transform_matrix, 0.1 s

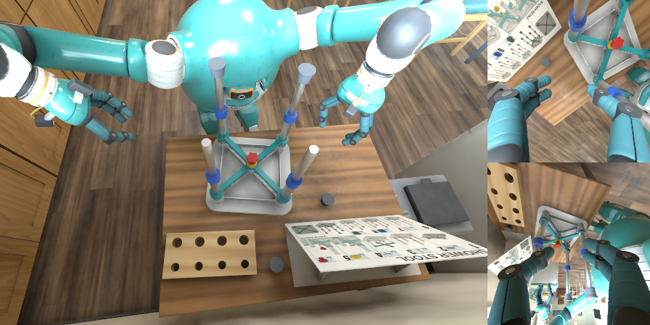R 299 -361 366, 0 48 -88, -100 -1 -1, 44, tips 0 -31 145, 12 30 147, -12 30 146. L 467 107 335, 7 -11 -99, -87 -50 -1, 53, tips 0 36 146, 12 -35 147, -12 -34 146. Base. Camera 669 -243 787, -40 20 -89, 38 92 4
right matrix: 0.017 -1.000 0.004 0.299 -0.877 -0.013 0.481 -0.361 -0.481 -0.012 -0.877 0.366; gripper: 0.044; thumb: 0.000 -0.031 0.145; index: 0.012 0.030 0.147; middle: -0.012 0.030 0.146
left matrix: 0.490 -0.869 0.071 0.467 -0.862 -0.495 -0.106 0.107 0.128 -0.009 -0.992 0.335; gripper: 0.053; thumb: 0.000 0.036 0.146; index: 0.012 -0.035 0.147; middle: -0.012 -0.034 0.146
base: 0.000 0.000 0.000

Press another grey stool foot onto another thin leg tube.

right matrix: 0.017 -1.000 0.004 0.300 -0.877 -0.013 0.481 -0.361 -0.481 -0.012 -0.877 0.366; gripper: 0.045
left matrix: 0.542 -0.837 0.077 0.493 -0.831 -0.547 -0.102 0.119 0.128 -0.009 -0.992 0.282; index: 0.012 -0.035 0.146; middle: -0.012 -0.035 0.146
